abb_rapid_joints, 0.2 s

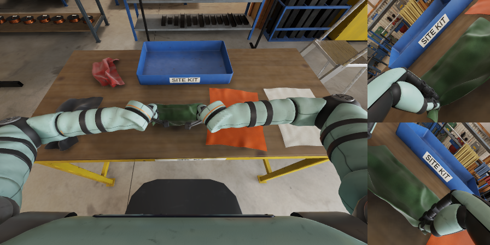R joints 63 43 -79 122 58 -100 127, 413 -65 52, 0 6 -100, 100 3 0, 0, tips 14 35 104, 18 42 105, 6 40 104. L joints 50 48 -66 125 55 -103 118, 421 119 49, 1 -3 -100, -100 -3 -1, 0, tips 13 -33 105, 18 -44 106, 4 -37 104. Torso joints 303. Base. Head 0 55. Camera 99 0 557, 52 0 -86, 0 -100 0
T_ROB_R: MoveAbsJ [63.3,43.2,-78.8,122.3,57.7,-99.9,126.6], vmax, fine, tool0;
T_ROB_R: g_MoveTo 0.0;
T_ROB_R: Set_thumb [13.6,35.4,104.5];
T_ROB_R: Set_index [17.9,41.7,105.4];
T_ROB_R: Set_middle [6.1,40.0,104.4];
T_ROB_L: MoveAbsJ [50.4,48.3,-66.5,124.6,55.2,-103.0,118.1], vmax, fine, tool0;
T_ROB_L: g_MoveTo 0.0;
T_ROB_L: Set_thumb [13.4,-32.8,105.4];
T_ROB_L: Set_index [18.5,-43.7,105.8];
T_ROB_L: Set_middle [3.7,-37.4,104.2];
Set_torso [303.0];
Set_base [0.0,0.0,0.0];
Set_head [0.0,55.0];

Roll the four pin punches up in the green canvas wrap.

T_ROB_R: MoveAbsJ [64.1,43.6,-78.1,123.4,59.6,-101.3,127.2], vmax, fine, tool0;
T_ROB_R: Set_thumb [16.9,65.4,87.4];
T_ROB_R: Set_index [15.5,21.1,94.4];
T_ROB_R: Set_middle [4.6,32.2,99.0];
T_ROB_L: MoveAbsJ [50.9,48.6,-66.0,125.3,56.5,-104.0,118.6], vmax, fine, tool0;
T_ROB_L: Set_thumb [17.1,-67.1,86.6];
T_ROB_L: Set_index [15.2,-22.1,94.6];
T_ROB_L: Set_middle [5.0,-28.9,98.6];
Set_base [0.0,0.2,0.0];
